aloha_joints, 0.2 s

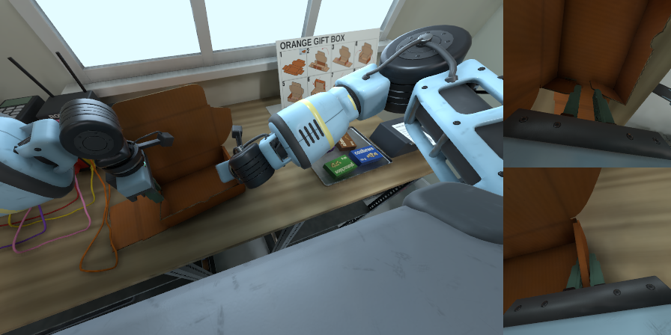R joints 127 24 -120 120 40 -67 105, 513 -62 25, 64 12 -75, 18 -98 -1, 10. L joints 108 38 -79 113 84 -96 -4, 454 143 69, 1 -1 -100, -98 -19 -1, 23. Torso joints 401. Base. Head -18 53. Camera 185 -23 447, 57 -19 -80, -31 -95 0
[1.877, 0.657, -1.386, 1.976, 1.475, -1.683, -0.075, 0.21, 2.216, 0.414, -2.086, 2.103, 0.692, -1.172, 1.838, 0.09, 0.401, 0.000, 0.000, 0.000, -0.314, 0.925]

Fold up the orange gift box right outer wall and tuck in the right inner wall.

[1.877, 0.656, -1.387, 1.971, 1.474, -1.682, -0.080, 0.22, 2.190, 0.405, -2.100, 2.085, 0.657, -1.167, 1.850, 0.09, 0.400, 0.000, 0.000, 0.000, -0.313, 0.925]
